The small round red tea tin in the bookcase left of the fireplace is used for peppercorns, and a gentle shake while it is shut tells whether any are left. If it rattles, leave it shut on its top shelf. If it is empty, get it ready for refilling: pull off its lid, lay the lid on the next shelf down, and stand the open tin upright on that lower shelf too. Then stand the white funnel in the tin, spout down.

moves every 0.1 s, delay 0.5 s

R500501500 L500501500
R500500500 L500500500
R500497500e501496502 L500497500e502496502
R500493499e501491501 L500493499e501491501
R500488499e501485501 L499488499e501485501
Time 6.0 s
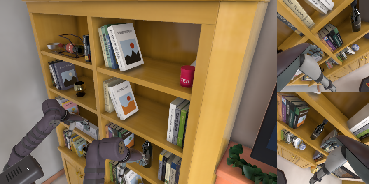C526 R491673402500600500561500579114t515476637i521609641m504609641r487610636l472611618e460689322 L414670462500600500439500421114t515524637i521391641m504391640r487390636l472389618e346688415

R499483499e501481501 L499483499e501481501
R500478500e501477502 L499478500e502477502
R500473500e503474504 L500473500e504474504
R500469500e505472507 L500469500e506472506
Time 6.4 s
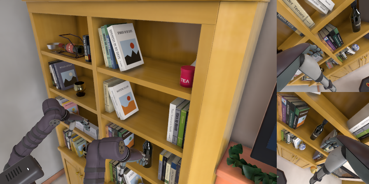C526 R491671402500600500561500579114t515476637i521609641m504609641r487610636l472611618e461688322 L414669462500600500439500421114t515524637i521391641m504391640r487390636l472389618e346687415

R500470500e504472506 L500470500e506472505
R499472499e502472504 L500472500e504473503
R499475499e501473502 L500475500e502473502
R499475500e501473502 L500475499e502473502
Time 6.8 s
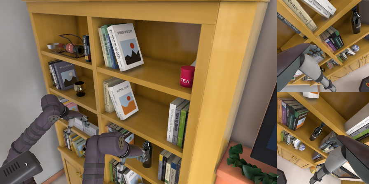C526 R491665402500600500561500579114t515476637i521609641m504609641r487610636l472611618e461681323 L413662462500600500439500421114t515524637i521391641m504391640r487390636l472389618e346680415

R500474500e502473502 L499475499e502473502
R500473500e502473503 L499474500e502473503
R500474500e501473502 L499474500e502473502
R500476500e500473501 L500475500e501473501
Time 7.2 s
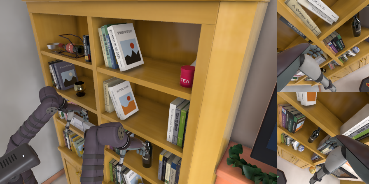C526 R491655402500600500561500579114t515476637i521609641m504609641r487610636l472611618e461672324 L414652462500600500439500421114t515524637i521391641m504391640r487390636l472389618e347671416

R500475500e501473501 L500475500e502473501
R500475499e501473501 L500475499e501473501
R499473499e502473502 L500474499e502473502
R499474499e502473502 L500474499e502473502
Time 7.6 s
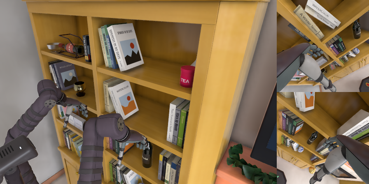C526 R491645402500600500561500579114t515476637i521609641m504609641r487610636l472611618e462663324 L414643462500600500439500421114t515524637i521391641m504391640r487390636l472389618e347662416

R499475500e501473502 L499475500e502473502
R500476500e501473501 L499476500e501473501
R500475500e501473502 L499475500e502473502
R500475499e501473502 L500475500e502473501
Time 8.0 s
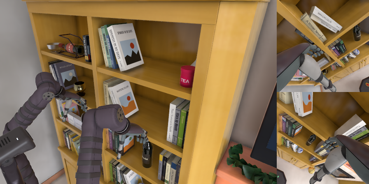C526 R491635402500600500561500579114t515476637i521609641m504609641r487610636l472611618e461654324 L414633462500600500439500421114t515524637i521391641m504391640r487390636l472389618e347653416

R500474499e502473503 L500474500e503473502
R500475500e501473501 L500475500e501473501
R500475500e501472501 L500475499e501472501
R500474500e501472502 L500474499e502472502
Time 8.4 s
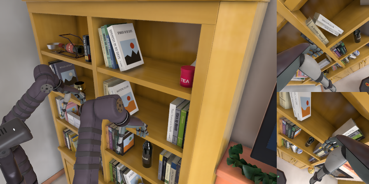C526 R491628402500600500561500579114t515476637i521609641m504609641r487610636l472611618e461645324 L414625462500600500439500421114t515524637i521391641m504391640r487390636l472389618e347644416

R499474499e501472502 L499474499e502473502
R499474499e501473502 L499475500e501473502
R500475500e501473501 L499475500e501473501
R500474500e501473502 L500474500e502473502
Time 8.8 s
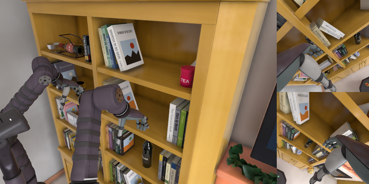C526 R491619402500600500561500579114t515476637i521609641m504609641r487610636l472611618e461636324 L414616462500600500439500421114t515524637i521391641m504391640r487390636l472389618e347635416

R500475500e501473502 L500474500e502473502
R500475499e501473501 L500475500e502473502
R499476499e501473500 L499476499e500473500
R499478499e499473498 L499479499e498473498
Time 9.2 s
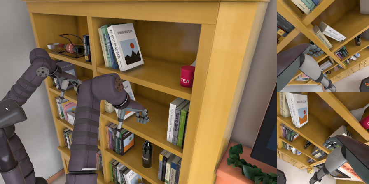C526 R491610402500600500561500579114t515476637i521609641m504609641r487610636l472611618e461627324 L414607462500600500439500421114t515524637i521391641m504391640r487390636l472389618e347627416

R499482500e498475497 L499482499e496475496
R500487499e498481498 L500487500e498481498
R500492499e500489500 L500492500e500489500
hold
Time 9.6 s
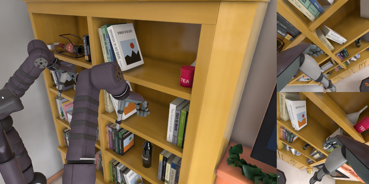C526 R491600402500600500561500579114t515476637i521609641m504609641r487610636l472611618e461618323 L414597462500600500439500421114t515524637i521391641m504391640r487390636l472389618e347618416

hold
R500500500
hold
hold
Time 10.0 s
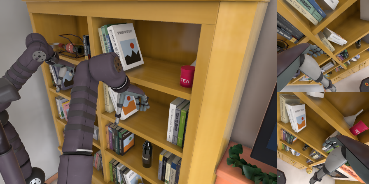C526 R491596402500600500561500579114t515476637i521609641m504609641r487610636l472611618e460611322 L414593462500600500439500421114t515524637i521391641m504391640r487390636l472389618e346611415

R502499500502503499500t500509502i500489500m500489500r500489500l501493503
R503496501505506499500t500511502i500488500m500488500r500488500l501490503
R505493502509511498500t500513501i500489500m500488500r500488500l500488501
R507490502512514498500t500506500m500495500r500495500l500490499
R508488503514517497500t500505500i500495500m500495500r500495500l500497499
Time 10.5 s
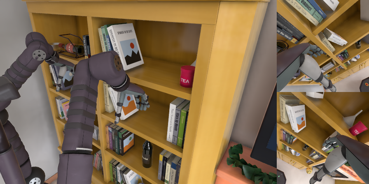C526 R491595402500600500561500579114t515476637i521609641m504609641r487610636l472611618e460611322 L414593462500600500439500421114t515524637i521391641m504391640r487390636l472389618e346611415

R509488503515518497500t500503500i500495500m500495500r500496500l500498500
R509488504515519497500t500505501i500499500m500499500
R509488503515519497500t500512501i500495500m500497500
R509487504515519497500t499500500i500499500m500499500
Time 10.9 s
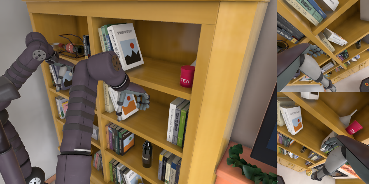C526 R492593403502600508569493572090t515490639i521595641m504595641r488596636l473596621e459611320 L414593462500600500439500421114t515524637i521391641m504391640r487390636l472389618e346611415

R509488504515519497500t500496499
R509488504515519497500
R509489504515518496500
R508488505515518496500
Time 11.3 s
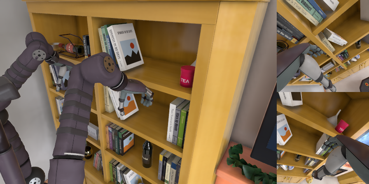C526 R496588406509596526583478551075t515500640i521590641m504591641r488592636l473594621e455612318 L414592462500600500439500421114t515524637i521391641m504391640r487390636l472389618e346611415

R508488505515518496500
R508488505515519497500
R508489505516519497500
R508489505516519497500
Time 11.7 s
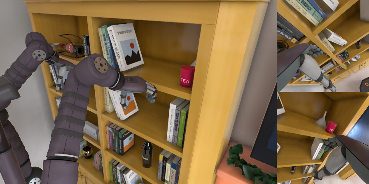C526 R500583408519590539591469527082t515493639i521590641m504591641r488592636l473594621e451612316 L414592462500600500439500421114t515524637i521391641m504391640r487390636l472389618e346611415

R508489506515519497500
R509489506515519497500
R509489507515518497500
R509489506515518497500
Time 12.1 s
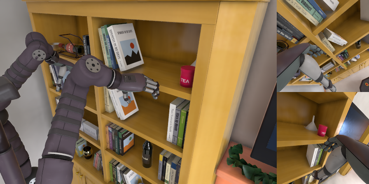C526 R503579410530583547593464504082t515493639i521590641m504591641r488592636l473594621e448612317 L414592462500600500439500421114t515524637i521391641m504391640r487390636l472389618e346611415

R508489506515518497500
R508489506515519497500
R509490507515519497500
R509490507515519497500
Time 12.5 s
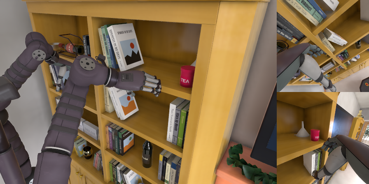C526 R507574413545571554589463474082t515493639i521590641m504591641r488592636l473594621e446611320 L414592462500600500439500421114t515524637i521391641m504391640r487390636l472389618e346611415

R509489507516519496500
R509489507516519496500
R509489506515518497500
R509489507515518497500
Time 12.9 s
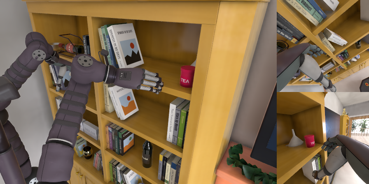C526 R510569415559560554580467450082t515493639i521590641m504591641r488592636l473594621e447609326 L414592462500600500439500421114t515524637i521391641m504391640r487390636l472389618e346611415

R508489508515518497500
R508490509515519497500
R509490509515519497500
R510490509514518497500
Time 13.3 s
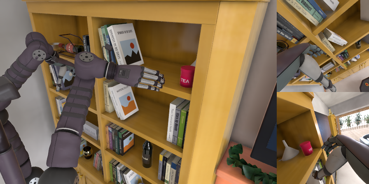C526 R514564417572549549565475428082t515493639i521590641m504591641r488592636l473594621e448607336 L414592462500600500439500421114t515524637i521391641m504391640r487390636l472389618e346611415

R510490508514517497500 L500501499
R508492507512515497500
R507495505509512498500
R504498503506507499500
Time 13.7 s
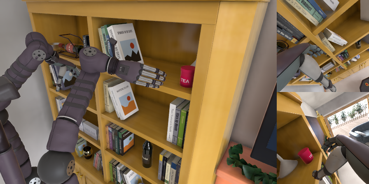C526 R517560420583539539547488413082t515493639i521590641m504591641r488592636l473594621e440607352 L413592462500600500439500421114t515524637i521391641m504391640r487390636l472389618e346611415

R502499500503503499500
hold
R500501497
hold
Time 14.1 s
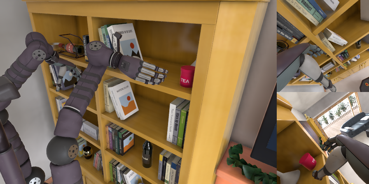C526 R519556422590532530533498406082t515493639i521590641m504591641r488592636l473594621e439610370 L414592462500600500439500421114t515524637i521391641m504391640r487390636l472389618e346611415

hold
R509504501498501499500t500504501i500499500m500499500r500498500l500498500
R519508504497503499500t500508501i500496500m500498500
R534513509495504498500t500503500i500499500m500499500e515504515
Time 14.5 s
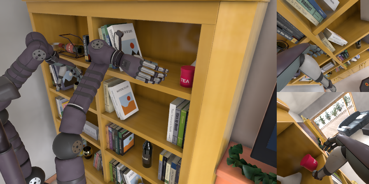C526 R520556422591531529530500405082t515493639i521590641m504591641r488592636l473594621e439611373 L413592462500600500439500421114t515524637i521391641m504391640r487390636l472389618e346611415

R545517512494505497500t500498499m500499500e520505519
R552519513494504497500i500501500
R552518511495503498500
R544514508t500499500
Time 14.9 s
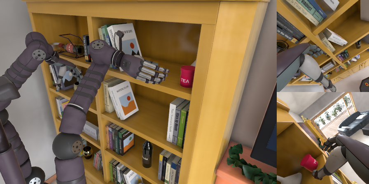C526 R522557423591531527529498404077t515497640i521589641m504590641r488590636l473592621e440611374 L413592462500600500439500421114t515524637i521391641m504391640r487390636l472389618e346611415

R534511506
R525508503
R519506501500500499500
R512505500
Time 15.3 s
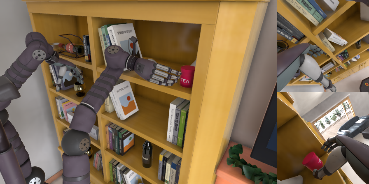C526 R538562427593530521524491403078t515496639i521589641m504589641r488590636l473592621e446613381 L414592462500600500439500421114t515524637i521391641m504391640r487390636l472389618e346610415

R511507500
hold
L506501500
hold
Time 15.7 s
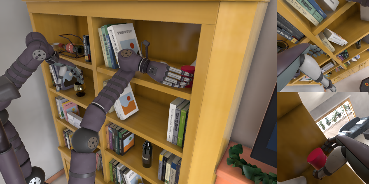C526 R547564430594529521524491403079t515495639i521589641m504589641r488590636l473592621e451616385 L412592462500600500439500421114t515524637i521391641m504391640r487390636l472389618e346610415

R509508500 L505501501
hold
hold
R509506499499497503500
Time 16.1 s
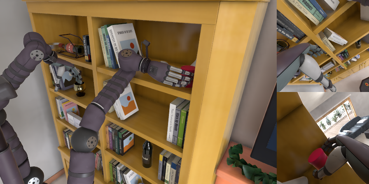C526 R547563430594528521525491403079t515495639i521589641m504589641r488590636l473592621e452615385 L412592461500600500439500421114t515524637i521391641m504391640r487390636l472389618e346610415

R509505498500493505500
R509505497500491506500
R504502497501491505500 L501500499
R499501498501494503500m500502500
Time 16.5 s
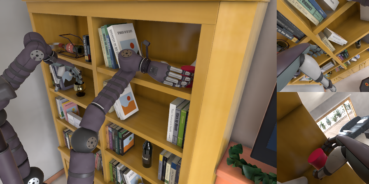C526 R547563429594528521525491404079t515495639i521589641m504589641r488590636l473592621e452616385 L412592461500600500439500421114t515524637i521391641m504391640r487390636l472389618e346610415

L498501498
R500502499m500502500 L500501498
hold
R501502498
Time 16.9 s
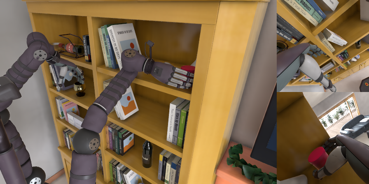C526 R550565430590533528532492406078t515495639i521589641m504587640r488590636l473592621e452614381 L414592462500600500439500421114t515524637i521391641m504391640r487390636l472389618e347611415

hold
hold
R501502497500499500500t500505500i500495500m500496500r500495500l500495500
Rm500495500
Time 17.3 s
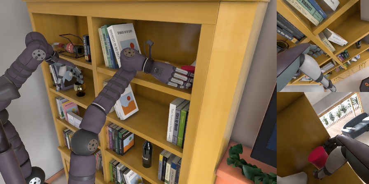C526 R550565430589534531535493407079t515495639i521589641m504589640r488590636l473592621e452613380 L413592462500600500439500421114t515524637i521391641m504391640r487390636l472389618e346610415

R502502498t500505500i500495500m500495500r500495500l500495500 L500502498
R501503499t500504500i500495500m500495500r500495500l500495500
R501503499t500504500i500495500m500495500r500495500l500495500
Rt500503500i500495500m500495500r500495500l500495500e503499497 L499501499
Rt500503500i500495500m500495500r500495500l500495500
R500501498t500503500i500495500m500495500r500495500l500495500
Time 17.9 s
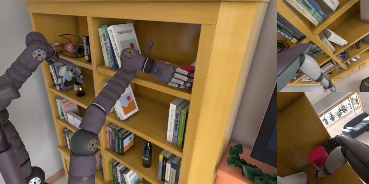C526 R551565430589534531536493407069t515500639i521584641m504584640r488585636l473587621e452613379 L414592462500600500439500421114t515524637i521391641m504391640r487390636l472389618e346610415

Rt500498500i500500499m500495500r500495500l500495500
Rt500513500i500493499m500497499r500495500
R497497498t501529497i499486497m500494498
R493493496t502541492i499480495m500491497r500495499
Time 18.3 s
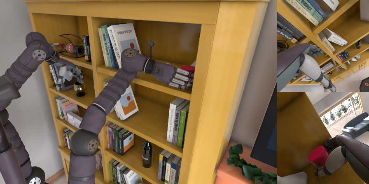C526 R551566430588534532536493407059t515504639i521578641m504578640r488578636l473580621e452613379 L414592462500600500439500421114t515524637i521391641m504391640r487390636l472389618e346610415

R484489492t502539492i499480495r500493498
R476489489t502540491i499476494m501487496l500496500
R472490487r501493498
R473493488
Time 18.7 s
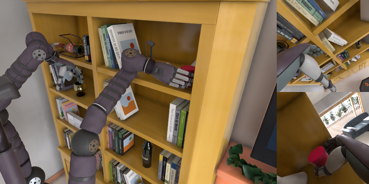C526 R551566430588534532536493407056t515505640i521576640m504576640r488574636l473575621e453613379 L414592462500600500439500421114t515524637i521391641m504391640r487390636l472389618e346610415

R481496491t500539491
hold
hold
hold
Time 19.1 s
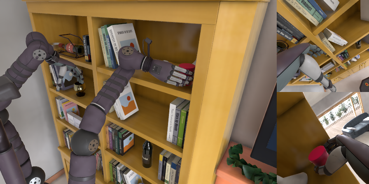C526 R545562428588534532536493407053t517507640i521576640m504576640r487573636l473572621e450612377 L414592462500600500439500421114t515524637i521391641m504391640r487390636l472389618e346610415

hold
hold
hold
hold
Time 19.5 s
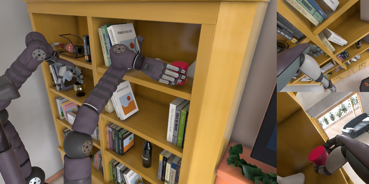C526 R540560426588534532536493407053t517507640i521576640m504576640r487573636l473571621e448611375 L414592462500600500439500421114t515524637i521391641m504391640r487390636l472389618e346610415

R499502497
hold
Rt499539491m500487497
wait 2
R466501507e487500499
R444500513e478501502
R471500507501499500500e490501502
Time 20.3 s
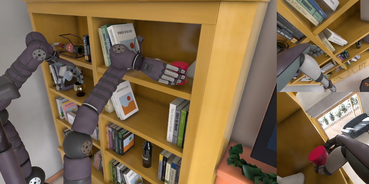C526 R540561426588534532536493407053t516507640i521576640m504576640r487573636l473571621e447611374 L414592462500600500439500421114t515524637i521391641m504391640r487390636l472389618e346610415

R516500494e511502504
R512502494e507501503
R482502502e492501502
R488501501t499539491m501487497e495500502
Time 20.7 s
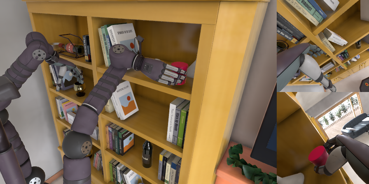C526 R536561427588534532536493407053t516507640i520576641m503576640r487573636l473571621e444611374 L414592462500600500439500421114t515524637i521391641m504391640r487390636l472389618e346610415

R518500493e511500503
R511501494e507500502
R481502502e492501502
R489501501e496501502
